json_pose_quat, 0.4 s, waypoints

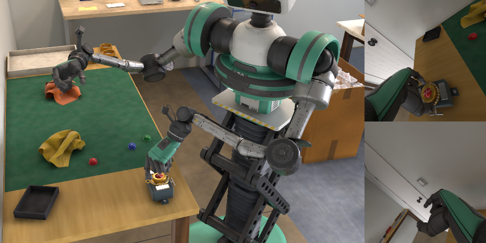R 532 -306 381, 28 96 -10, 96 -27 6, 24, tips 15 20 124, 15 74 125, 6 44 75, -10 40 66, -21 39 59. L 381 -99 71, -2 0 -100, -98 20 2, 33, tips 14 -14 125, 14 -81 125, 6 -44 63, -10 -42 57, -22 -41 51. Base. Camera 1186 706 983, -64 -56 -53, -67 74 2
{"right": {"position": [0.532, -0.306, 0.381], "rotation": [0.387, -0.580, -0.463, -0.548], "gripper": 0.024, "thumb": [0.015, 0.020, 0.124], "index": [0.015, 0.074, 0.125], "middle": [0.006, 0.044, 0.075], "ring": [-0.010, 0.040, 0.066], "little": [-0.021, 0.039, 0.059]}, "left": {"position": [0.381, -0.099, 0.071], "rotation": [0.009, 0.633, -0.774, -0.008], "gripper": 0.033, "thumb": [0.014, -0.014, 0.125], "index": [0.014, -0.081, 0.125], "middle": [0.006, -0.044, 0.063], "ring": [-0.010, -0.042, 0.057], "little": [-0.022, -0.041, 0.051]}, "base": [0.000, 0.000, 0.000]}

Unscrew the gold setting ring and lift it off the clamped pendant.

{"right": {"gripper": 0.023, "thumb": [0.015, 0.021, 0.125]}, "left": {"position": [0.382, -0.099, 0.074], "rotation": [0.011, 0.259, -0.966, 0.000], "gripper": 0.038, "thumb": [0.015, -0.010, 0.125], "index": [0.014, -0.082, 0.125], "middle": [0.006, -0.044, 0.073], "ring": [-0.010, -0.040, 0.064], "little": [-0.021, -0.039, 0.056]}}
